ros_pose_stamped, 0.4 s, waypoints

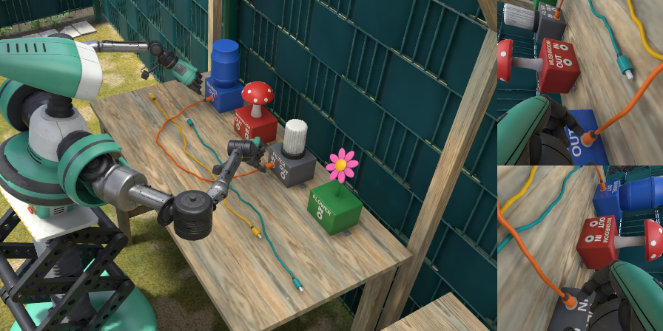R 585 -286 87, 55 -25 -80, 39 92 -2, 21, tips 15 22 124, 15 73 125, 6 43 74, -10 40 66, -21 39 60. L 679 208 82, 56 8 -82, -10 99 3, 22, tips 15 -21 124, 15 -73 125, 6 -43 74, -10 -40 66, -21 -39 60. Base. Camera -359 -1239 1235, 52 55 -65, 76 -65 5
right_pose: {position: {x: 0.5851, y: -0.2855, z: 0.0875}, orientation: {x: 0.185, y: 0.929, z: -0.073, w: 0.311}}
right_gripper: {position: 0.0213}
right_thumb: {thumb_x: 0.0155, thumb_y: 0.0217, thumb_z: 0.1243}
right_index: {index_x: 0.0152, index_y: 0.0727, index_z: 0.1254}
right_middle: {middle_x: 0.0060, middle_y: 0.0433, middle_z: 0.0743}
right_ring: {ring_x: -0.0096, ring_y: 0.0398, ring_z: 0.0662}
right_little: {little_x: -0.0210, little_y: 0.0387, little_z: 0.0599}
left_pose: {position: {x: 0.6786, y: 0.2081, z: 0.0818}, orientation: {x: -0.042, y: 0.954, z: 0.030, w: 0.297}}
left_gripper: {position: 0.0221}
left_thumb: {thumb_x: 0.0154, thumb_y: -0.0211, thumb_z: 0.1243}
left_index: {index_x: 0.0151, index_y: -0.0729, index_z: 0.1254}
left_middle: {middle_x: 0.0059, middle_y: -0.0434, middle_z: 0.0737}
left_ring: {ring_x: -0.0098, ring_y: -0.0403, ring_z: 0.0659}
left_little: {little_x: -0.0215, little_y: -0.0392, little_z: 0.0597}
base: {forward: 0.0000, left: 0.0000, turn_left: 0.000}

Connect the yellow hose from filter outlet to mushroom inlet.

right_pose: {position: {x: 0.5285, y: -0.3369, z: 0.0894}, orientation: {x: 0.386, y: 0.857, z: -0.158, w: 0.302}}
right_gripper: {position: 0.0215}
right_thumb: {thumb_x: 0.0154, thumb_y: 0.0218, thumb_z: 0.1243}
right_index: {index_x: 0.0154, index_y: 0.0728, index_z: 0.1251}
right_middle: {middle_x: 0.0057, middle_y: 0.0434, middle_z: 0.0738}
right_ring: {ring_x: -0.0097, ring_y: 0.0398, ring_z: 0.0664}
right_little: {little_x: -0.0215, little_y: 0.0387, little_z: 0.0591}
left_pose: {position: {x: 0.6386, y: 0.2513, z: 0.0866}, orientation: {x: -0.243, y: 0.913, z: 0.104, w: 0.312}}
left_gripper: {position: 0.0222}
left_thumb: {thumb_x: 0.0155, thumb_y: -0.0205, thumb_z: 0.1241}
left_index: {index_x: 0.0147, index_y: -0.0724, index_z: 0.1250}
left_middle: {middle_x: 0.0058, middle_y: -0.0437, middle_z: 0.0741}
left_ring: {ring_x: -0.0101, ring_y: -0.0406, ring_z: 0.0665}
left_little: {little_x: -0.0210, little_y: -0.0395, little_z: 0.0596}
base: {forward: 0.0002, left: -0.0001, turn_left: 0.000}
